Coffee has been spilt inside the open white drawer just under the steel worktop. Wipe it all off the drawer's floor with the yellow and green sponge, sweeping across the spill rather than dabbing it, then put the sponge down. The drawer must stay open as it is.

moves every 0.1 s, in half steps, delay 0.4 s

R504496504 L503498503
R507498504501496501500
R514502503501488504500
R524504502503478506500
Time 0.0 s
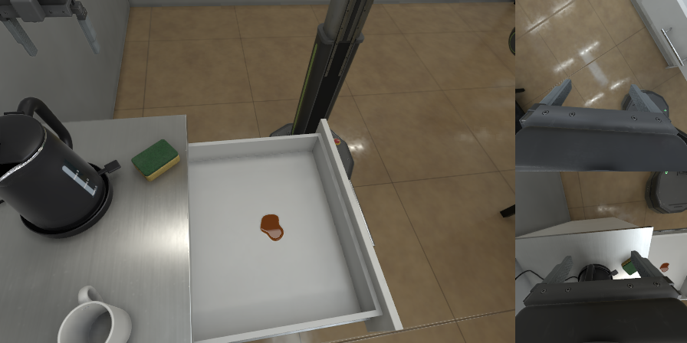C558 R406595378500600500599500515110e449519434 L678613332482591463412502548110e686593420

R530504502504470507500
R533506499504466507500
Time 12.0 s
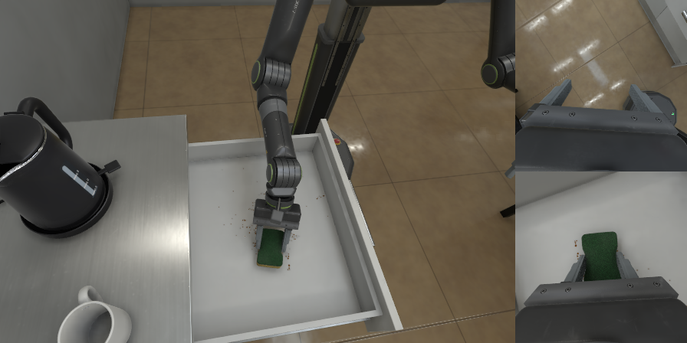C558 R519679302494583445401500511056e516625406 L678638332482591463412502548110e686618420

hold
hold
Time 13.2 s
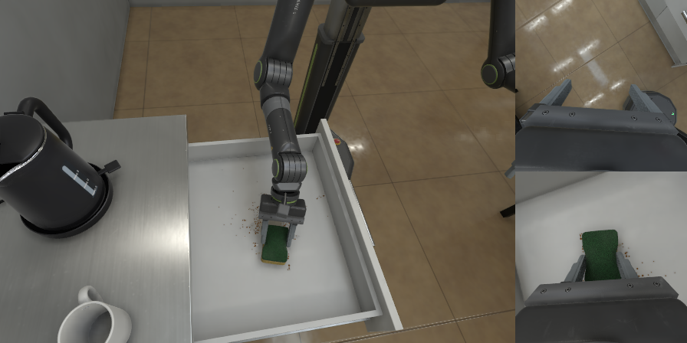C558 R524679308494583445401499511056e518627409 L678638332482591463412502548110e686618420

R508504581
R508504581
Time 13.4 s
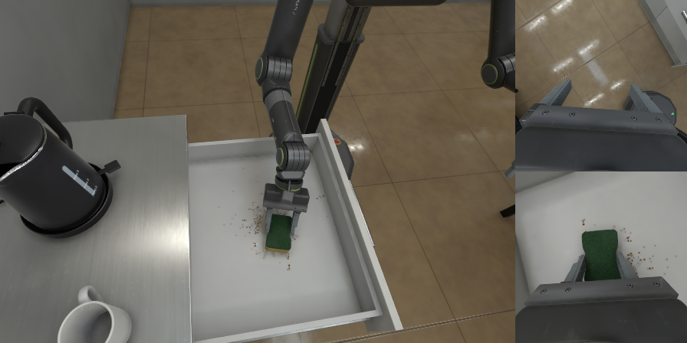C558 R526679316494583444401499511056e519630417 L678638332482591463412502548110e686618420

R506504569
R505504554
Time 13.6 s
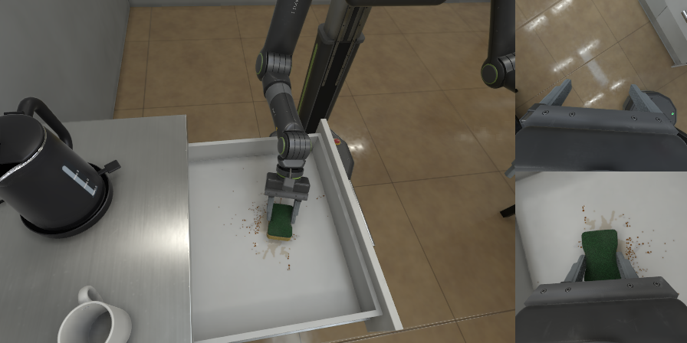C558 R527679324494583444401500511056e519632425 L679638333482591463412502548110e686618420

R502504531
hold
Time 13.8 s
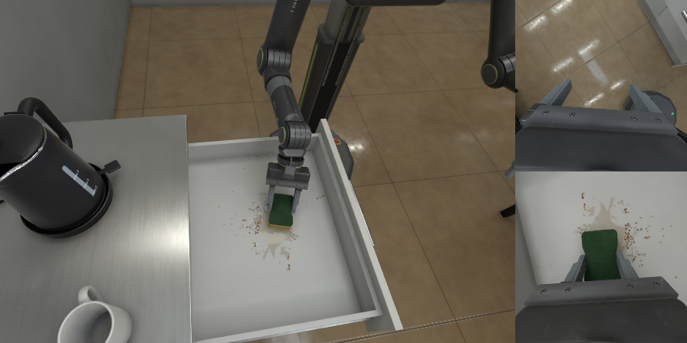C558 R528679332494583444401500511056e520633433 L678638332482591463412502548110e686618420

hold
hold
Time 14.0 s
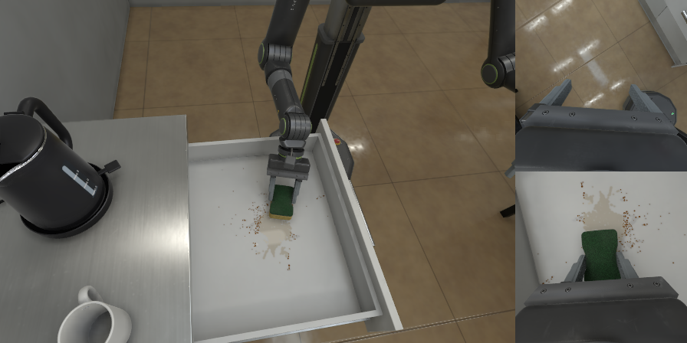C558 R529679339494583444401500511056e521634440 L678638333482591463412502548110e686618420

hold
R486502503
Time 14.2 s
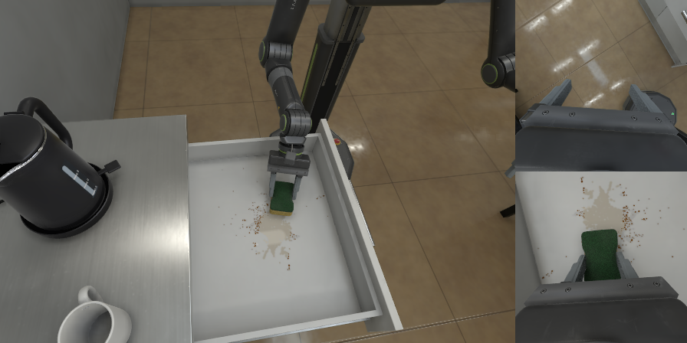C558 R529679341494583444401500511056e521634444 L679638333482591463412502548110e686618420

R470502498501502499500
R451502489500504500500 L499498501
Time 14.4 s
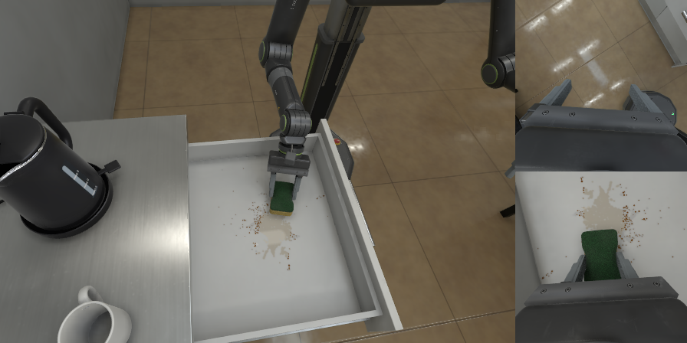C558 R529679340494583445401500511056e521634444 L678638332482591463412502548110e686618420

R435502479501504501500
R433502473501504501500
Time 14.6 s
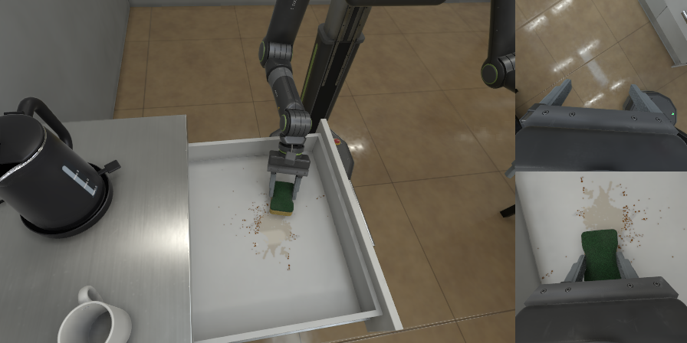C558 R529679340494583445401500511056e521634444 L678638332482591463412502548110e686618420

R441502465500506500500
R460502453500506500500
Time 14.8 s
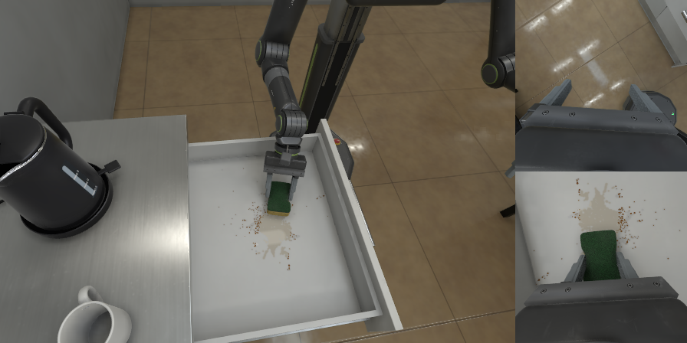C558 R525679339494583445401500511056e518633443 L679638333482591463412502548110e686618420

R476502440501508501500
R487502432501508501500
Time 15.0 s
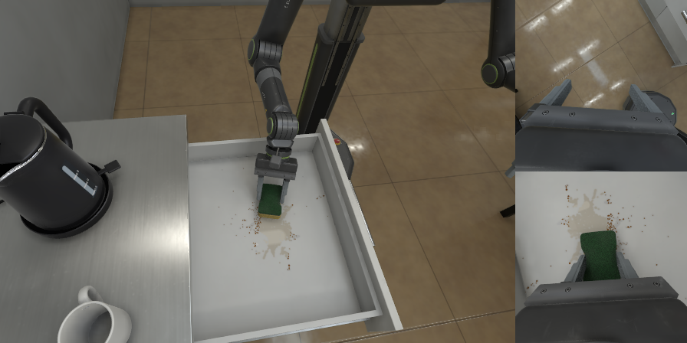C558 R518679336493583445401500513056e513632440 L679638333482591463412502548110e686618420

R493500426500508500500
R496500426500508500500
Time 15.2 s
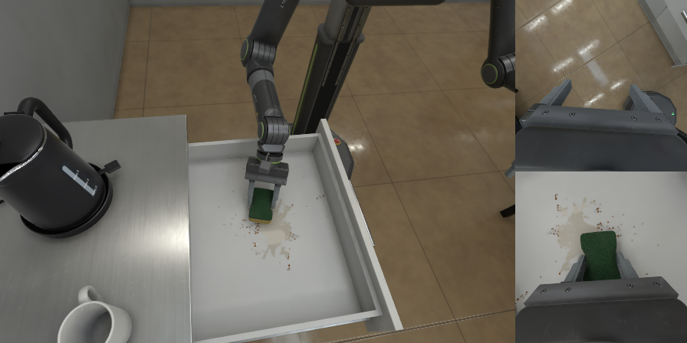C558 R512679332492583445401500515056e508630436 L678638332482591463412502548110e686618420

R494502433500506500500
R491502453500506500500
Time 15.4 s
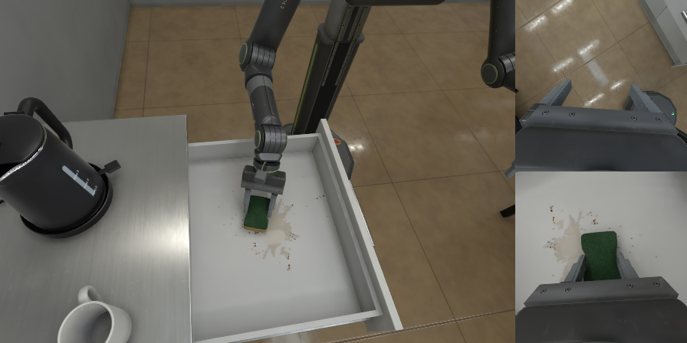C558 R510680325490583446402500518056e507629430 L678638332482591463412502548110e686618419

R484500474
R473500501500502500500
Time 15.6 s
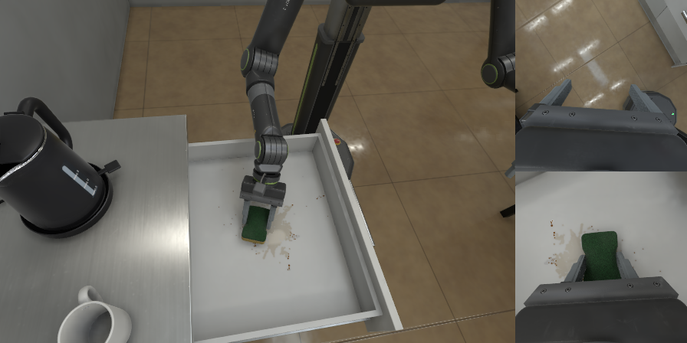C558 R510680317489583446402500520056e508628421 L678638332482591463412502548110e686618419

R463502528500502500500
R455504549503502500500
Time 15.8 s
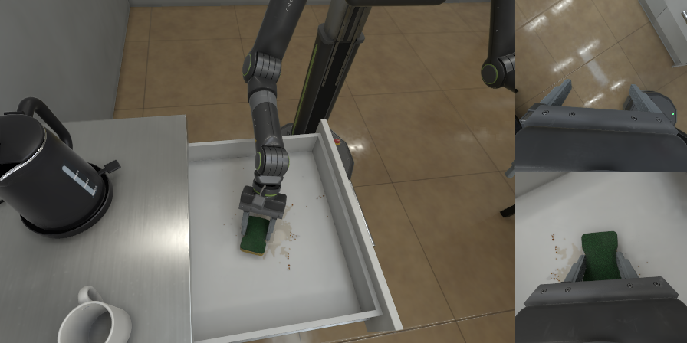C558 R509680310488583446403500522056e510626413 L678638332482591463412502548110e686618420

R452504563506500500500
R456504573511500497500
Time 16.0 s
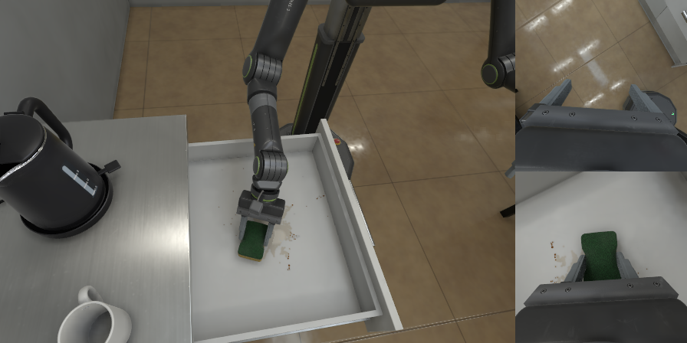C558 R507679307487583446403500524056e510625410 L679638332482591463412502548110e686618420

R463504577516502496500
R466504580518502496500
